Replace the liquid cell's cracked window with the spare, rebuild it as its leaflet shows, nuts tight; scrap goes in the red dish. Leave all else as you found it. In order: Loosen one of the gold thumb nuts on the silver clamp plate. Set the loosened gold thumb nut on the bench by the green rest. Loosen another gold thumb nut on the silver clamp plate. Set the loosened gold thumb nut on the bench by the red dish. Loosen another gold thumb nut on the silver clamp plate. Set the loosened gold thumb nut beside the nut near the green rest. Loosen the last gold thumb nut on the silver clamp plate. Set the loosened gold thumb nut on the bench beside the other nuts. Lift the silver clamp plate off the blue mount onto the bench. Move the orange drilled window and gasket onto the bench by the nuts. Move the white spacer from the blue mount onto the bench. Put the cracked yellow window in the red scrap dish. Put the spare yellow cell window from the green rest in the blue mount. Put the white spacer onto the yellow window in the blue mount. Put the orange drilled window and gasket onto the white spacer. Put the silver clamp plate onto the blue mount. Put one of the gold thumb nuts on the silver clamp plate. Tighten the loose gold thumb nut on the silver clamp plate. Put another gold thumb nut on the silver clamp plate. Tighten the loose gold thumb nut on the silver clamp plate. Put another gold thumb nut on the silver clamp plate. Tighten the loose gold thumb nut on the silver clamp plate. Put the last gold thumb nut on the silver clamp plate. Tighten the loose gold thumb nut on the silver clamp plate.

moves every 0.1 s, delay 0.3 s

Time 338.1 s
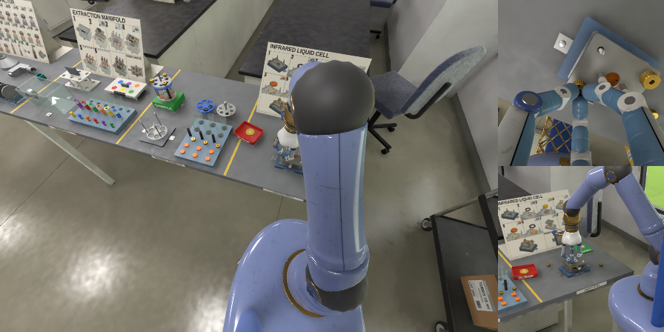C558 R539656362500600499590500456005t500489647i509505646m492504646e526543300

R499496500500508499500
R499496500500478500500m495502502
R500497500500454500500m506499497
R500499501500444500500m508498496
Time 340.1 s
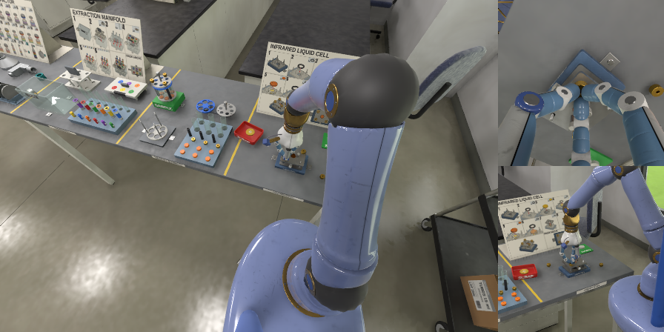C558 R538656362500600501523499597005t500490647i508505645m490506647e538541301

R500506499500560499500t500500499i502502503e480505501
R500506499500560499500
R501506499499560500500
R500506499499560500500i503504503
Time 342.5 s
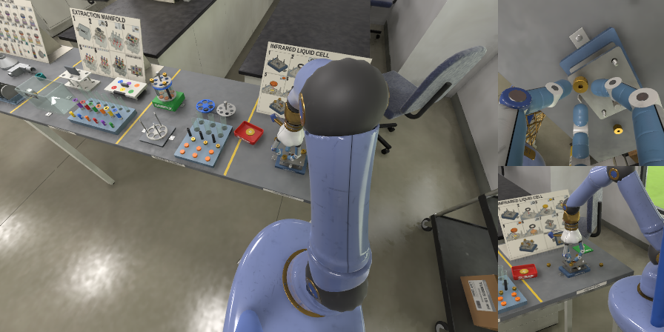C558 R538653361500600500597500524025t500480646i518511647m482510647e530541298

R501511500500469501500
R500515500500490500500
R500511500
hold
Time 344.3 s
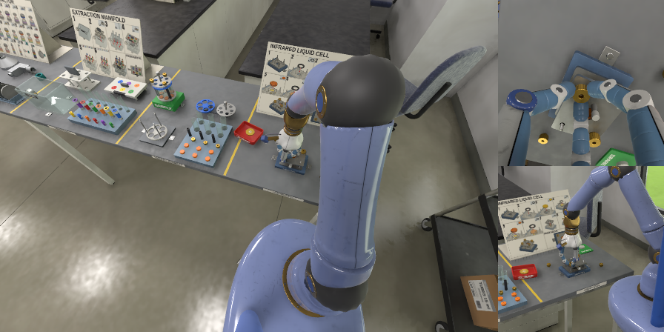C558 R539659362500600500541500591014t500485647i514508647m489507647e536542301

hold
Rt500514493i482488489m517492490
hold
R499499500500507500500t500515493i481488488m518491489
R499499500499521500500t500515492i480487487m518491488e491501500
R499499500499530500500m519490488
R499499500500533500500t500517491i477487485m520488486
R500499500501533500500t500518490i475487484m521487485
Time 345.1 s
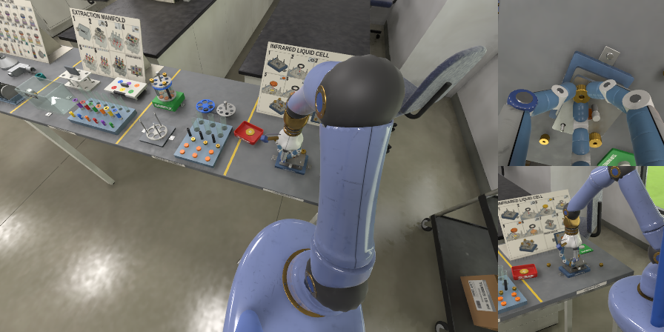C558 R538659362500600500544500590012t500486646i513507646m489506646e535542301

R499499501500533499500i474488483m520486485
R499499501500533499500m519486486
R500499501500533500500i473489483
R500499502500526500500
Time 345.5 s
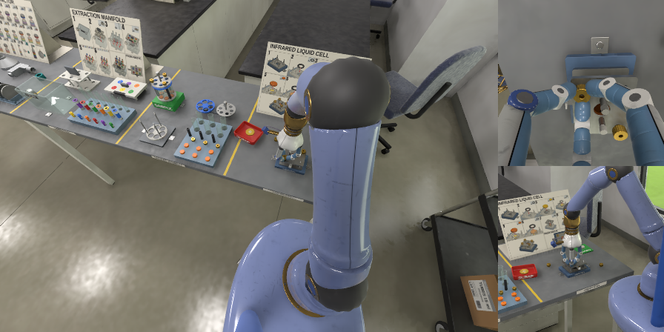C558 R538659361500600500581500559012t500486646i515505647m491507646e532542301

R500499502500513500500i472491483m517485486
hold
hold
R500500500
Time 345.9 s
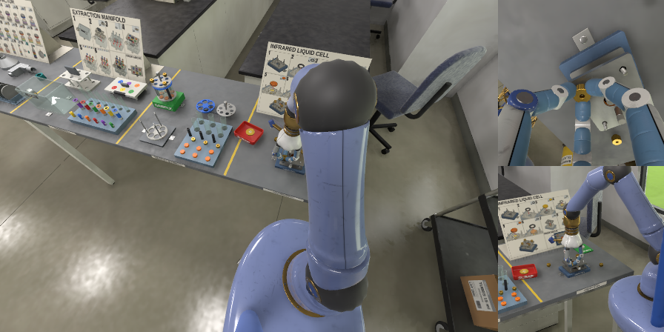C558 R538659361500600499598500518012t500486646i515505647m491508646e528543301

hold
hold
hold
hold
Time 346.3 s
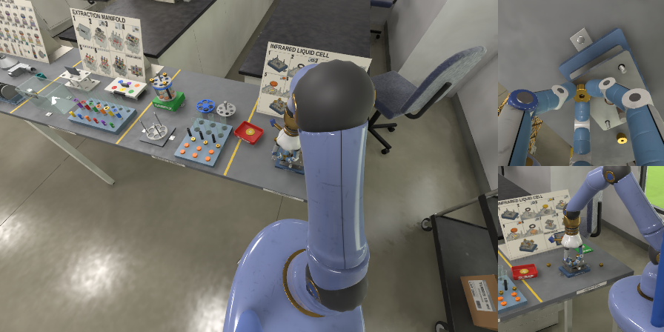C558 R538659361500600499599501514012t500486646i515506647m491507646e528543301

Rt501518490i472491483m517485486
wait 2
Rt501518490i474490483m517487487
Rt501509496i486496494m508493495
Rt500499500i500500501m500501500
Ri501500500m499501500
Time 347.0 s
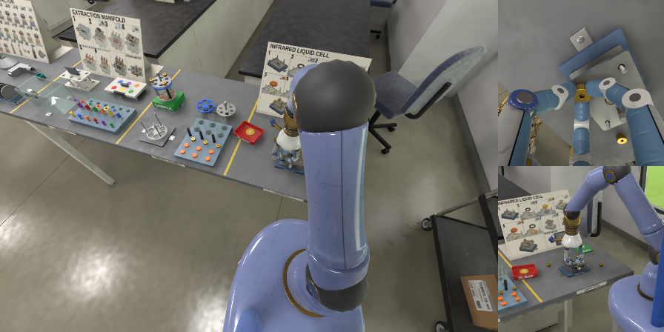C558 R538659361500600500599500515012t500486646i515506647m491506646e528543301

Rt500498500i501501500m499501500
Rt500498499i501501499m498500499
Rt500497499i502502499m497501499
Rt500497500i503502500m497501500
Rt500498500i502502500m496502500
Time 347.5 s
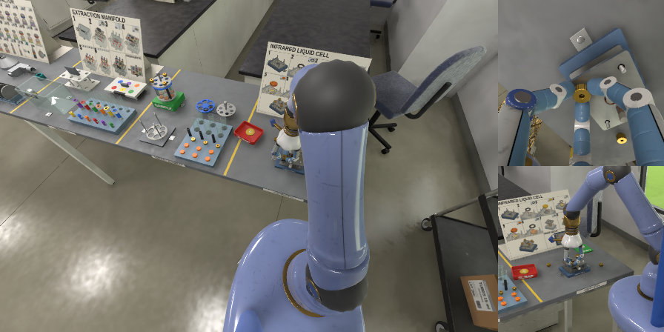C558 R538659361500600500599500514016t500483647i517506647m489508646e528543301

R500497500i500502500m496501501
R500494501m497501501
R500489501i499501500
R500485501t500499501
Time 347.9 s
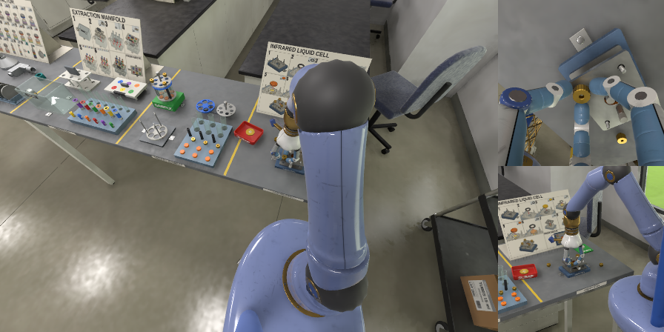C558 R538659361500600500599500514022t500480646i519508647m486509646e528543301

R501487500m499500500
R501494500
hold
hold
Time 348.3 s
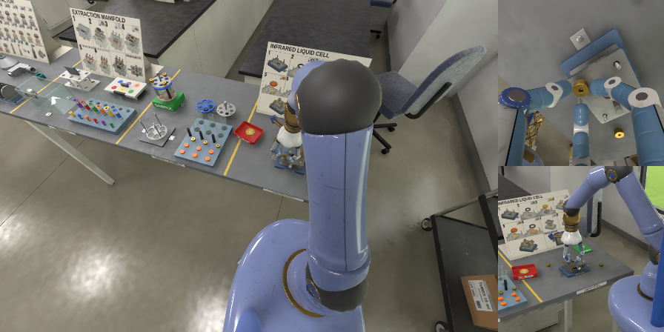C558 R538654361500600500599500514025t500480646i518510647m483510646e528541299

R498498514500480500500t500499500i500501500m499501500
R496496528501460500500
R495497536501450500500
R494499538500447500500
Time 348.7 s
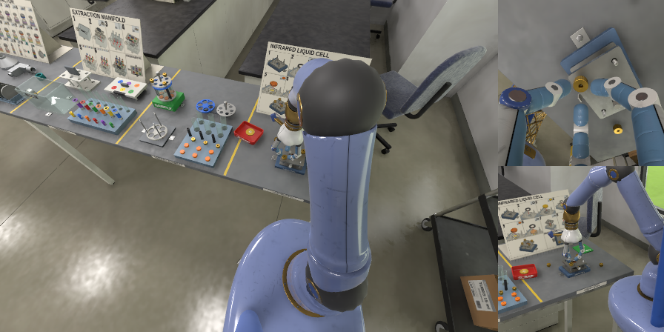C558 R538653361500600500599500514025t500479647i518510647m483510646e529541298

R494500538500445501500
R495502538501445501500
R495507537501446501500
R495514534501451501500
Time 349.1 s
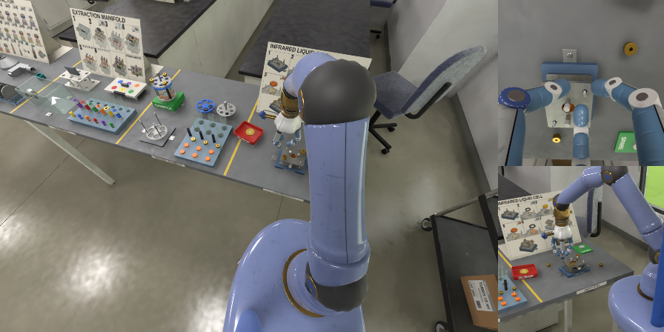C558 R536652376501600499566500575027t500478647i518511647m482511646e532547308

R497521521501470501500
R499524507
R500515500501499500500
R500505499
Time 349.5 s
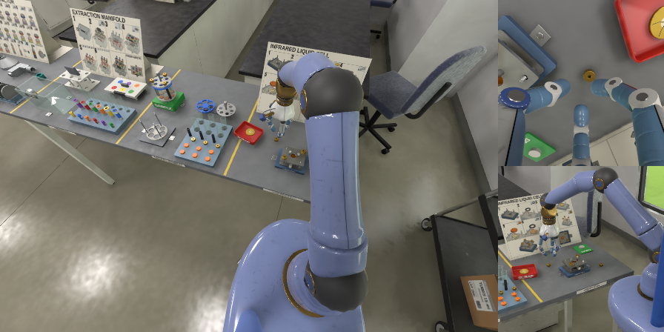C558 R534655392500600499491501600027t500478647i518511647m482511646e537557320

hold
hold
R501510500
R501520500
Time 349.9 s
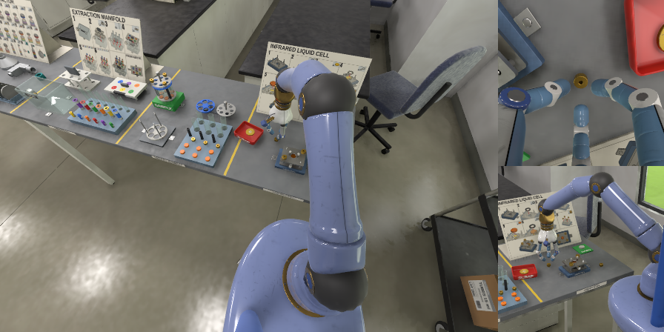C558 R534662394500600500482500598027t500478647i518511647m482511646e537561323

R501519501
R500514500
R500508499
R500505499
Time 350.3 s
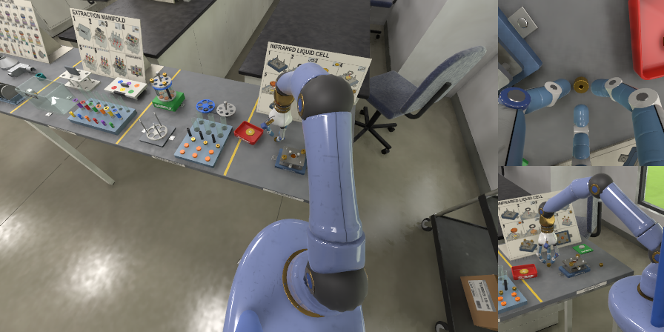C558 R534666394500600500482500598027t500478647i518511647m482511646e537563324

R500503500
R500501500
hold
hold
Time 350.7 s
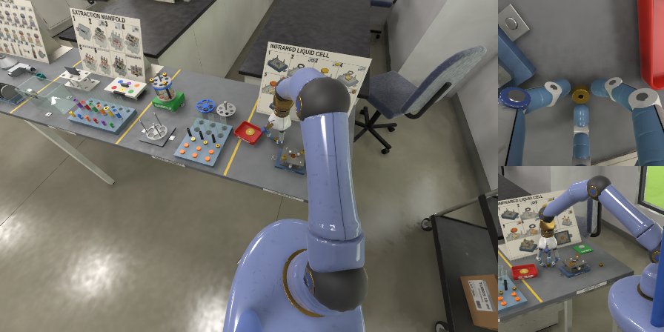C558 R534670394500600500482500598027t500478647i518511647m482511646e537565326

Rt500506500i495497500m504498500
hold
Rt500506500m504497500
Rt500506500i495497500m504497500
Rt500506500i495497500m504497500
